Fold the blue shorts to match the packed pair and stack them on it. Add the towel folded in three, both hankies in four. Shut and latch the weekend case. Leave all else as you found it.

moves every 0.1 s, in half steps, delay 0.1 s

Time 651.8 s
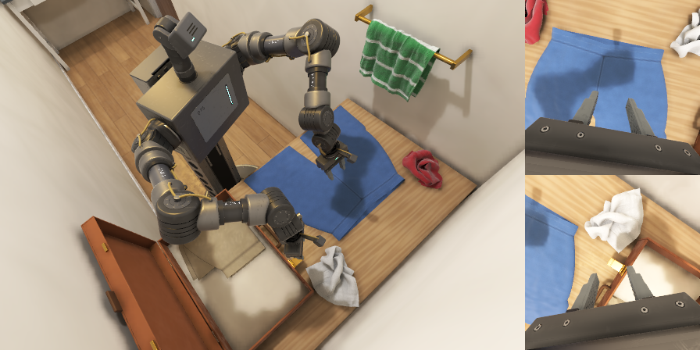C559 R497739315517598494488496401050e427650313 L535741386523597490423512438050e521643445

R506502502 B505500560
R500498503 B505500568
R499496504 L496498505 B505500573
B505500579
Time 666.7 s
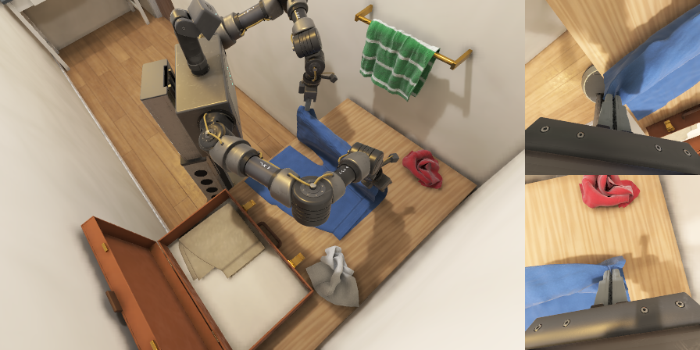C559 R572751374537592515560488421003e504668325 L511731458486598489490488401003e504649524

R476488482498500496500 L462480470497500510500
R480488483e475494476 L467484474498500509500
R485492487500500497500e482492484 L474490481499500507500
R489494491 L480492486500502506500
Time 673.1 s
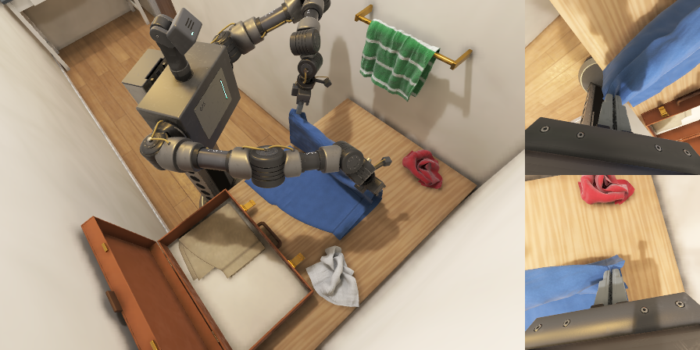C559 R566749370540590514559486421003e476673357 L503727451478597489490486401003e524653520

R496500499 L493500496
R491500495 L485502493e498490490
R487502491 L476506485e496480483
R481504489498500499500 L469508481e498484477
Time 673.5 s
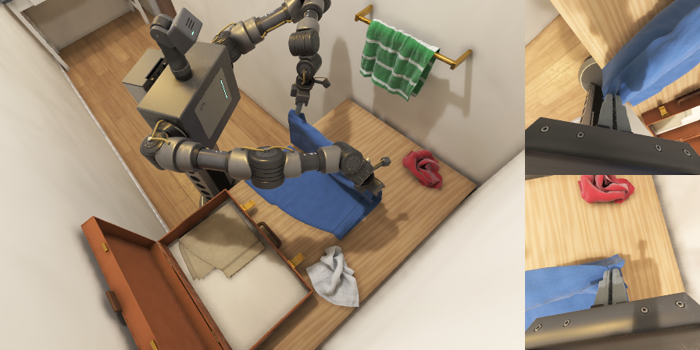C559 R565749369540591514559486421003e476672355 L501728450478597489490486401003e524652519

R478506486 L463512476
R476506485 L460516473
R477512483 L461520472
R477514483498500499500 L464524472
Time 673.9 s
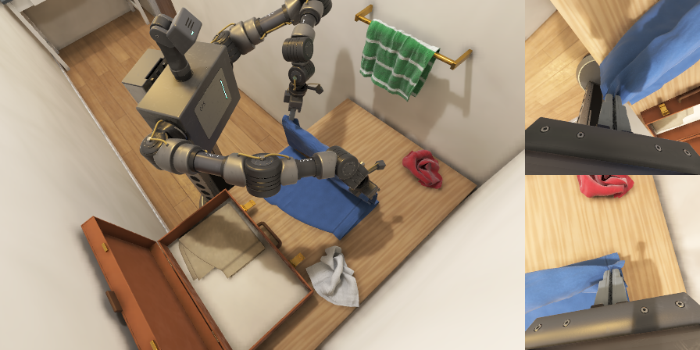C559 R561750367541590513559485421003e473671349 L494730445478597489490486401003e525651513

R477518483 L464528472500500503500
R479520482498502499500 L467530474
R480522483497502500500 L467534474
R480522483 L468536476
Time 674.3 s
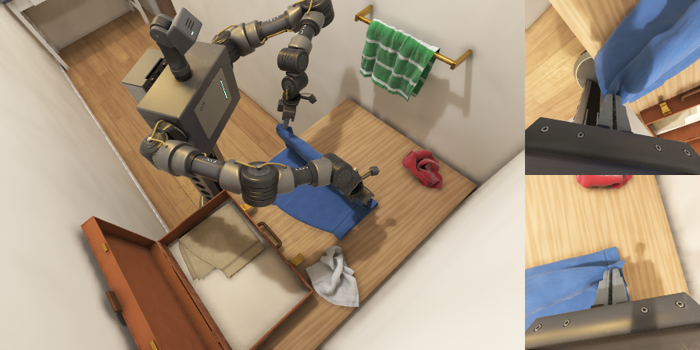C559 R557753364541590512559484421003e470672342 L488735441477597489490487401003e526655504

R480522483 L468536476500500503500
R480522483498500499500 L468534476
R479522485 L467534474
R480522483498500499500 L468534476
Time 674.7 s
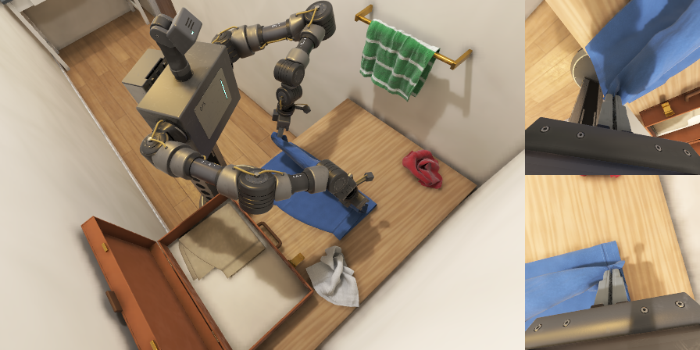C559 R553758360541590511558483421003e468673338 L481743435476596489490487401003e527660495

R482524484498500499500 L468534476502500501500e498522453
R482524484 L470536477e498522456
R480522483497502500500 L471534475
R480520483 L468534476499500502500
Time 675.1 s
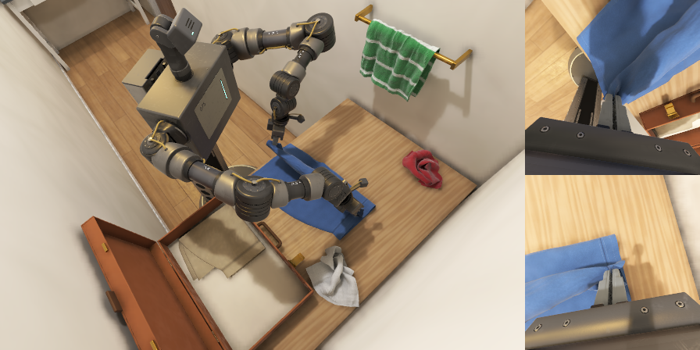C559 R549763357542590510558482421003e465676333 L475751430475596490490488401003e526665485

R479522485497500497500 L468536476
R480522486497500497500 L470536477500500503500
R483522486 L473532477
R486518488 L476528482
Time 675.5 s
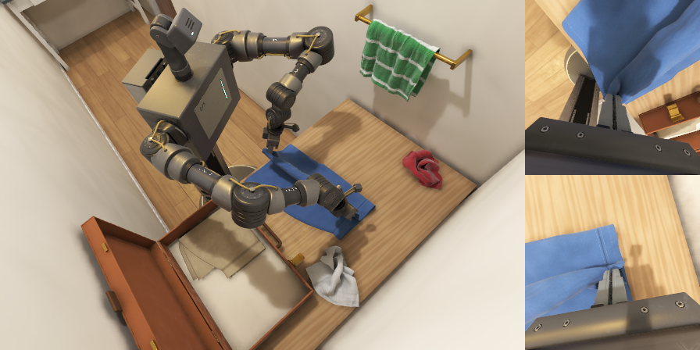C559 R545768354543590508558480421003e463677330 L469758425474596490491488401003e525672477

R489514491 L482522487
R492508494 L487514491
R495504496 L492506494
L496502499
